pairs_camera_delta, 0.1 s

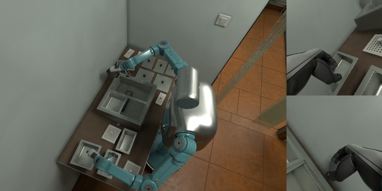R -247 -159 1499, -28 48 84, -96 -23 -19, 39, tips 15 20 124, 21 74 126, 4 74 125. L -333 411 1251, -18 43 88, 78 61 -13, 26, tips 15 -27 125, 21 -67 125, 4 -67 125. Base. Camera 1426, 7 -51 -86

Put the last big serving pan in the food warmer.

R: position x=+0 y=+0 z=+0 grip=-1 thumb thumb_x=+0 thumb_y=+0 thumb_z=+0 index index_x=+0 index_y=+0 index_z=+0 middle middle_x=+0 middle_y=+0 middle_z=+0 | L: position x=+0 y=+3 z=+5 grip=+1 thumb thumb_x=+0 thumb_y=+0 thumb_z=+0 index index_x=+0 index_y=+0 index_z=+1 middle middle_x=+0 middle_y=+0 middle_z=+0 | base forward=+0 left=+0 turn_left=+0.0
